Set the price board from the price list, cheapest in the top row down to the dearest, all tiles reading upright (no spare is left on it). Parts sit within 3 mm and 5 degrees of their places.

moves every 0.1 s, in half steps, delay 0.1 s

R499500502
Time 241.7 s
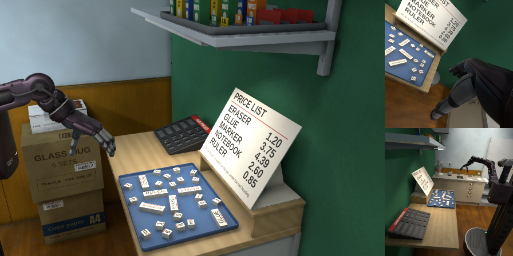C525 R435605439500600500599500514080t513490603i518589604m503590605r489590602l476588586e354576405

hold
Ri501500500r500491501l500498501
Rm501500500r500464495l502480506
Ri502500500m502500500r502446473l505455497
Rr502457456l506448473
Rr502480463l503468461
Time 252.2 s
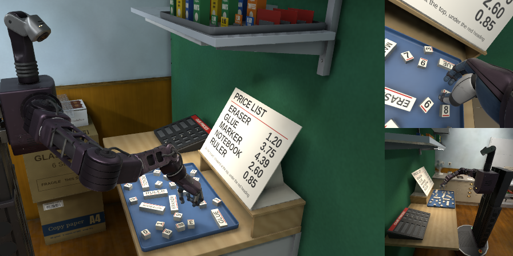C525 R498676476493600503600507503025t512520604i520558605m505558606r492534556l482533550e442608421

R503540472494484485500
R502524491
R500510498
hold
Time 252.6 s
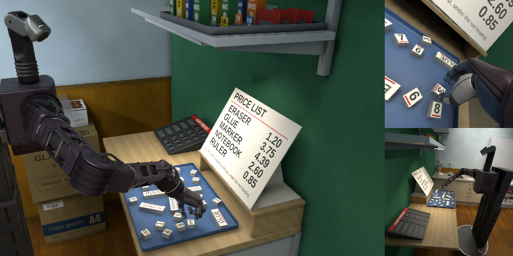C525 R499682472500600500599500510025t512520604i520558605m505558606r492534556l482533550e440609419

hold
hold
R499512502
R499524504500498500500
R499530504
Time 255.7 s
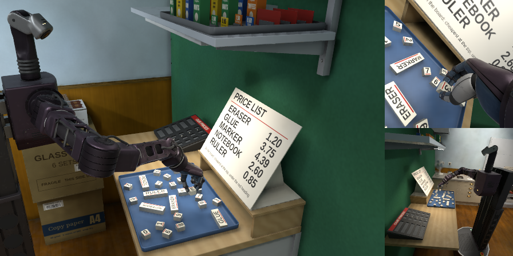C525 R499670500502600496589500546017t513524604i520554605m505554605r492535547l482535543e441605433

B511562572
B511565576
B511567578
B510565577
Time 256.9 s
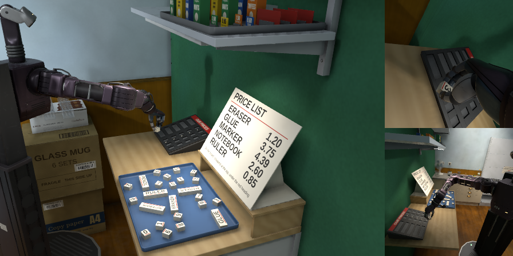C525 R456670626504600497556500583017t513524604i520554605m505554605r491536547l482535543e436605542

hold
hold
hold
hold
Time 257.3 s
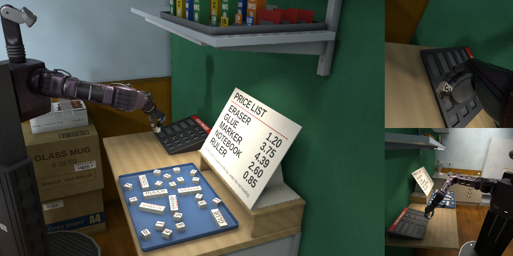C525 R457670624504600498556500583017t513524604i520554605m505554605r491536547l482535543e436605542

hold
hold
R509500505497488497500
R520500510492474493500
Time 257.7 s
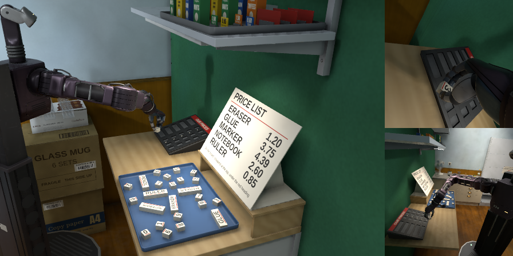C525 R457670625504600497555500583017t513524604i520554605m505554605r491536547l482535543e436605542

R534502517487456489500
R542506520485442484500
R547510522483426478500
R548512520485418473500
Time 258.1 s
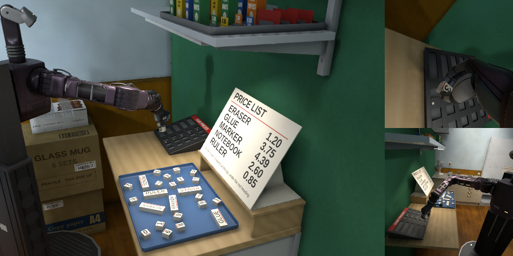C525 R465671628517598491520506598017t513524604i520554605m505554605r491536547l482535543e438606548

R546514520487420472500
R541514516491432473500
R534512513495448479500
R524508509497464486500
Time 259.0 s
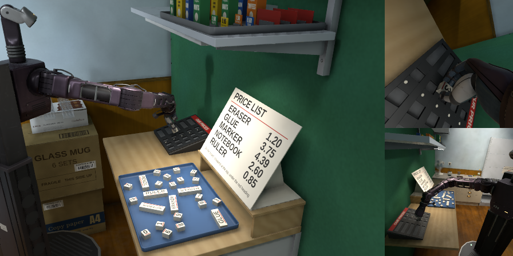C525 R477674632539592500468514594017t513524604i520554605m505554605r491536547l482535543e439609556

R473494481
R476494484499498497500
R488498493
hold
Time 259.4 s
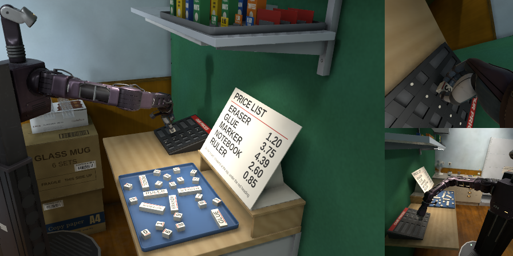C525 R474674630541591500467515593017t513524604i520554605m505554605r491536547l482535543e439608553

hold
hold
R500510500
R504522501
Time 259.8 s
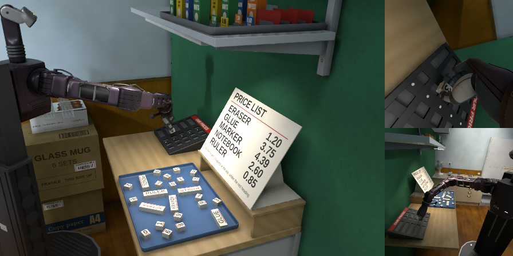C525 R474674630541591500467515593017t513524604i520554605m505554605r491536547l482535543e439608553

R504526501
R504520501
R502514501
R499510502
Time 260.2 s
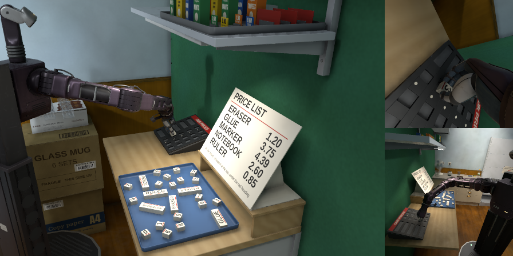C525 R475679630541591499467515593017t513524604i520554605m505554605r491536547l482535543e439610555

R495508502501498503500
R492506503505498508500
R498504499511496521500t500514496m500494498
R506502496514494531500
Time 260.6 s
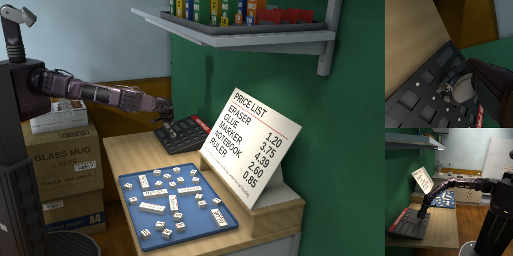C525 R474680630539592501466513593017t512524604i520554605m505553605r491536547l482535543e439611555

R506502496512494524500
R503504497
R501502498
hold
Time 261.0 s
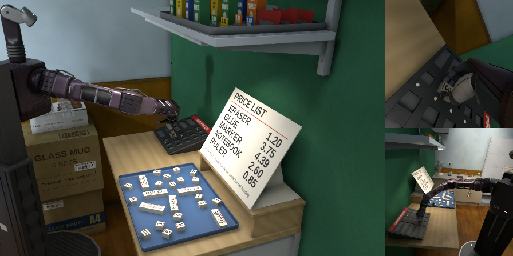C525 R475681630524597509462501592017t512524604i519554605m505554606r491536547l482535543e438614557

hold
Rt501510497i500495499m500495498
Rt500503499i500498499m500498499
Rt500499500i500501500m500501500
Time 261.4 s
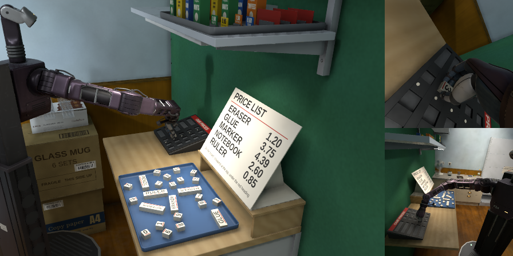C525 R476681630524597509462501592017t512524604i520555605m505554606r491536547l482535543e438614557

Rt500497500i500503500m500503500
Rt500497500i500503500m500503500
hold
Rm500502500r500500501l500500501
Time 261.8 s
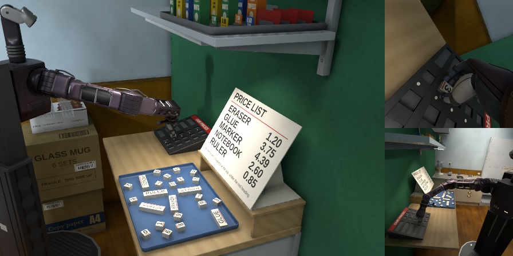C525 R476682630525597509462501592023t512522604i520557605m505557606r491536547l482535543e438614557

Rr500498505l500499503
R497496501r500499504
R494480500t501499500r500498504l501499504
R489460494500502500500r500500504l500500503
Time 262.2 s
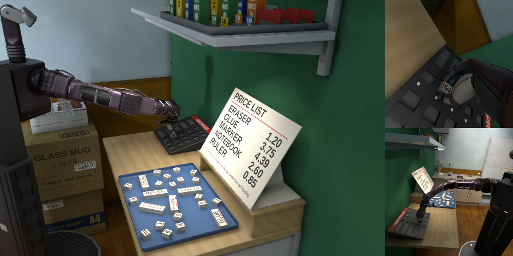C525 R476681630525597509462501592025t512521604i520558605m505559606r491534550l482534545e438614557

R488438476499512504500r500500504
R488428453498524506500
R496442415498538510500l500500501
R503464384498550512500
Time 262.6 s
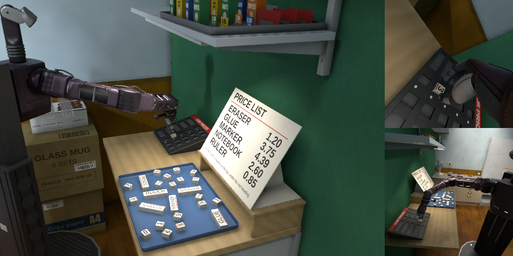C525 R474671626523597507469501595026t513520604i520558605m505559606r491534555l481534548e438608549

R504488365498558516500
R501500361500560517500
R500506359503562516500e452458411
R497510360503562516500
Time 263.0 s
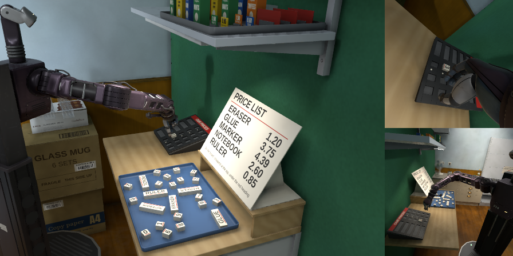C525 R474667597513599498511500599026t513520604i520558605m505559606r491534555l481534549e429596525

R497514360503562514500
R497518360503558514500
R500522359505552510500
R500528365505542508500
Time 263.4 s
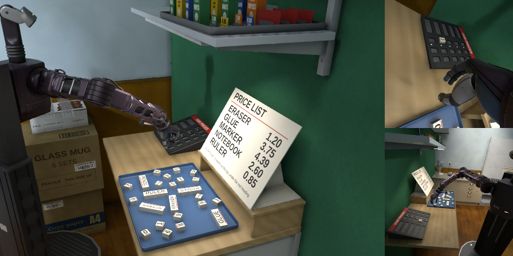C525 R474670569503600498550501587026t513520604i520558605m505559606r491534555l481534549e418590513

R502534383502526505500
R499540406501512503500
R499542442
R498538471
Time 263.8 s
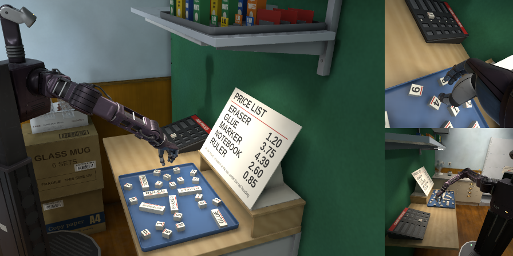C525 R474678547500600500563500577026t513520604i520558605m505559606r491534555l481534549e411597505

R499524491
hold
hold
hold
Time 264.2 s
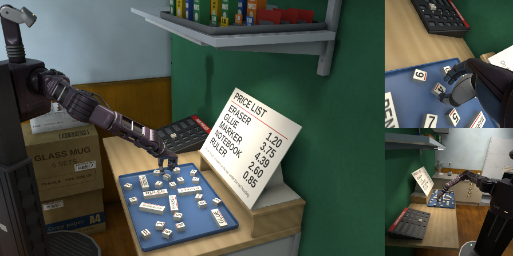C525 R474682544500600500563500578026t513520604i520558605m505559606r491534555l481534549e411599505

hold
hold
R500498504
hold
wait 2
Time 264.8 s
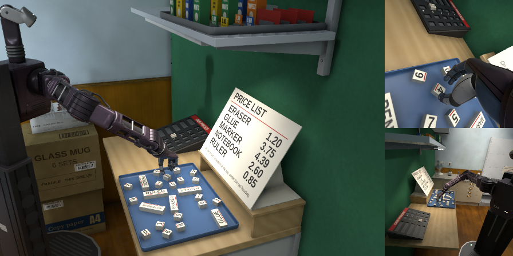C525 R474682544500600500563500578026t513520604i520558605m505559606r491534555l481534549e411599505

R499512504
R500526504500498500500
R500532504
R499526502t500504500i500496500m500494499l501499501
R497516501
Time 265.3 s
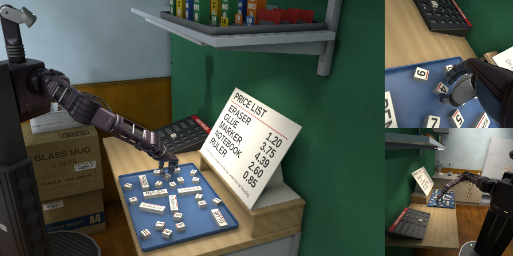C525 R474687545499600500562500578026t513520604i520558605m505559606r491534555l481534549e412603506

R497508501i500496500m500494499
Rt500499500i500496500m500500501
Rt500502500i500499500m500499500
Rt501508498i499498499m500497498r500500499l500500499
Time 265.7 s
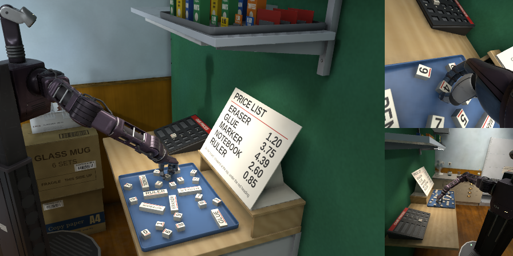C525 R474688545500600500562500578020t513522604i520555605m505554605r491534555l482533550e412604507

R499500502t501514496i499496498m500494497r500500497l501500498
hold
R499488504i500494499m499494498l501500498
R499470504r500500498l500500498
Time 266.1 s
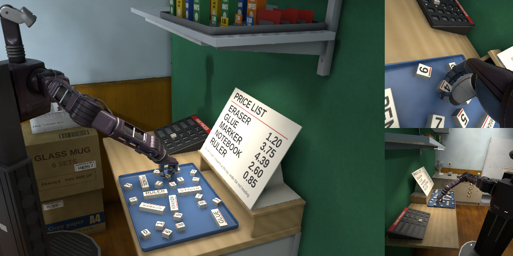C525 R474689544500600500562500578018t513524604i520554605m506554605r491534553l483533548e412604507

R496450511498496499500r500500498l500500498
R491432529495486496500i499494498r500500498l500500498
R484432560491474495500
R476448598488464491500m500494498r500500498l500501498
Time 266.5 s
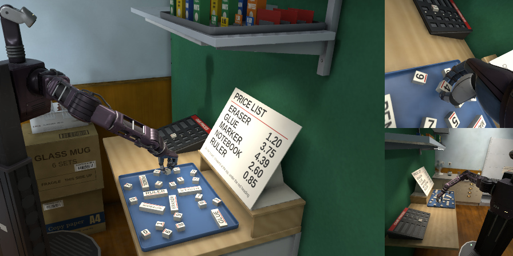C525 R473678548501600498558501582017t513524604i520554605m505554605r492534551l482533546e412595506

R473468627487458489500
R475478638488452487500
R478482642489450485500r500501498l500501499
R483484641489448485500
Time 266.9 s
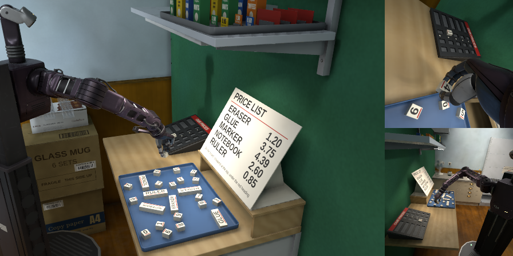C525 R470672568509599491536505593017t513524604i520554605m505554605r492534549l482534544e418590513

R484488637489448483500
R486490638492448482500
R484496637494450481500
R482504639496452481500
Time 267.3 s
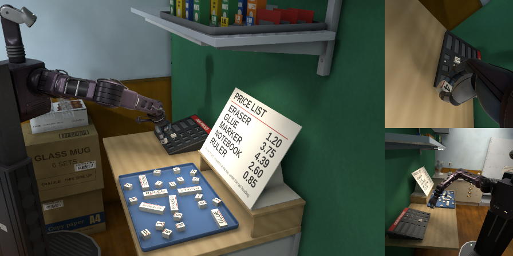C525 R467670595524597490502510599017t513524604i520554605m505554605r492535547l482535543e428595525

R482514626498458482500
R484522609499466485500
R488528581500476489500
R494532549500486494500
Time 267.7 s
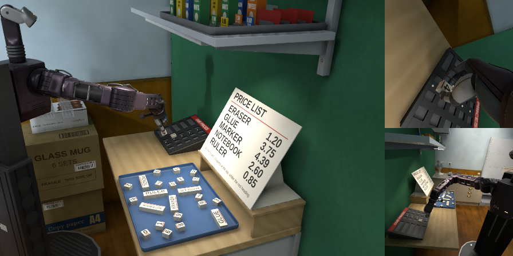C525 R465672620537593497474513596017t513524604i520554605m505554605r492535547l482535543e436605541

R500526523
R499512508501498498500
hold
R498498499
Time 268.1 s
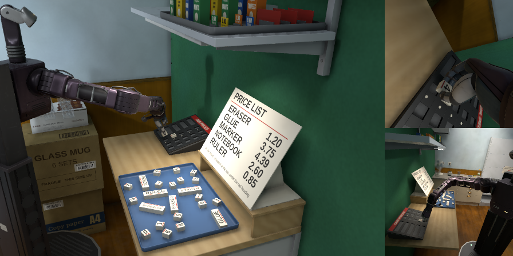C525 R465677627539592499468514594017t513524604i520554605m505554605r492535547l482535543e437609548

hold
R498502499
R500510500497498501500
R503520499496496505500
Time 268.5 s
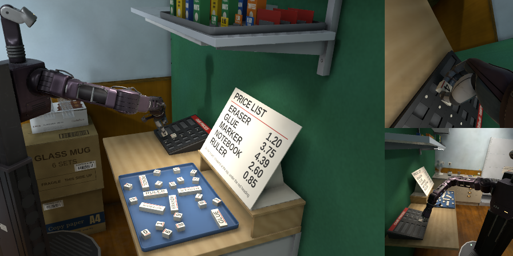C525 R465678627539592499468515594017t513524604i520554605m505554605r492535547l482535543e438610548

R504524500
R504520501
R501516503
R499512502
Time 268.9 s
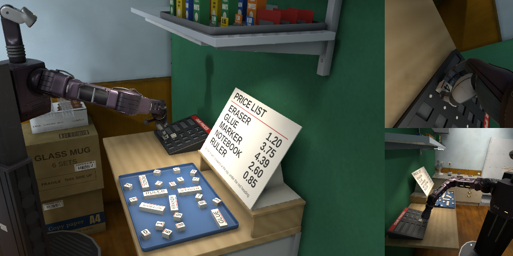C525 R466682627537593498466515593017t513524604i520554605m505554605r492535547l482535543e438611550

R495508502501500503500
R493504502503498508500
R498504499509494521500
R505504498514494531500
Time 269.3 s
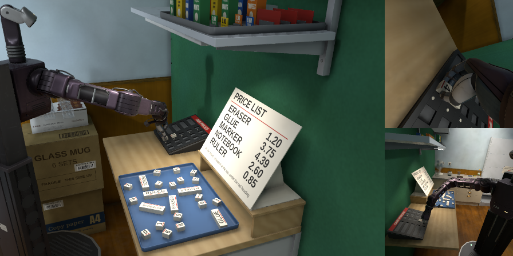C525 R466683627532595501464511593017t513524604i520554605m505554605r492535547l482535543e438613550

R507504498514496525500
R504504500
hold
R500500500
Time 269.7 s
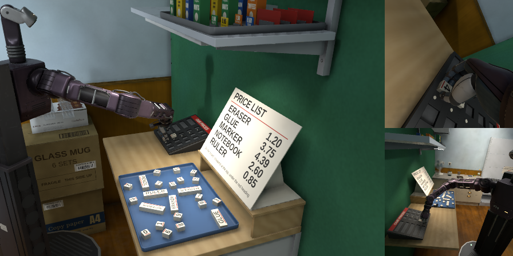C525 R467685627521597508462501592017t513524604i520554605m505554605r492535547l482535543e437615551

hold
hold
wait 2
Rt500506499i499497499m500497499r500501500
Rt499500500i500499500m500499500r500500499
